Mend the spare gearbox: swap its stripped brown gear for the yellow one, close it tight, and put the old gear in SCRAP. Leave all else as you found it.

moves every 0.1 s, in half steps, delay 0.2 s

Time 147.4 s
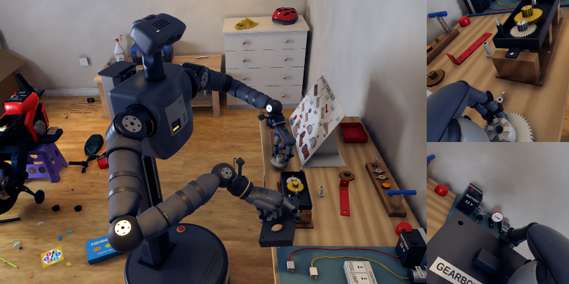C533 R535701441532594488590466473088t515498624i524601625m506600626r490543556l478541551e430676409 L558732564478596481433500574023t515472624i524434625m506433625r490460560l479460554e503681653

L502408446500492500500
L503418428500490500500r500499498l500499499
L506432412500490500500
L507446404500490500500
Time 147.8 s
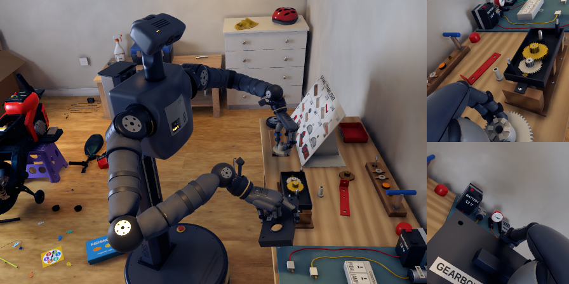C533 R535701441532594488590466473088t515498624i524601625m506600626r490543556l478541551e430676409 L558711555480596480429500571023t515472624i524434625m506433625r490459558l479460552e512682647

L505458397498490499500
L506466393498490499500r499499499l500499499
L506474391500490500500
L506480391500490500500
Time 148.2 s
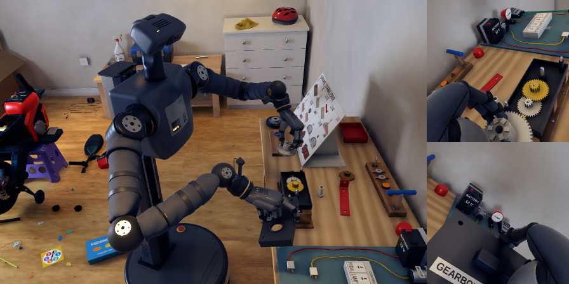C533 R535701441532594488590466473088t515498624i524601625m506600626r490543556l478541551e430676409 L559700533481596478424500565023t515472624i524434625m506433625r490458557l478459551e527690625

L504490390498490499500
L504500390498490499500
L505516401500492500500
L505532416500494500500
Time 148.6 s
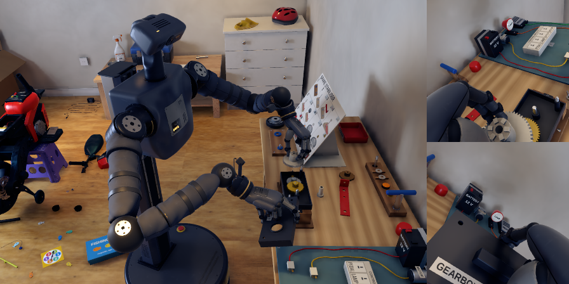C533 R535701441532594488590466473088t515498624i524601625m506600626r490543556l478541551e430676409 L561697509482596476419500559023t516472624i524434625m506433625r489457556l478458551e535693600

L502548446499496498500
L501554475499496498500
L501536496
L499512502
